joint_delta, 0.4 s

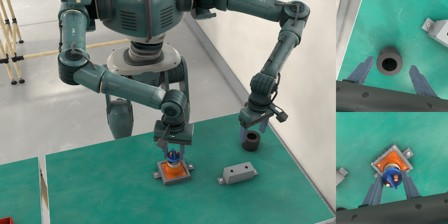R joints 84 7 -98 69 -92 79 -96, 511 8 88, 0 0 -100, -36 -93 -1, 39. L joints 84 56 -102 99 84 -74 64, 458 289 66, 0 0 -100, 35 -94 0, 76. Torso joints 459. Base. Camera 1252 -157 958, -72 14 -67, 20 98 -1

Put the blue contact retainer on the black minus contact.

R498500498501498498497491
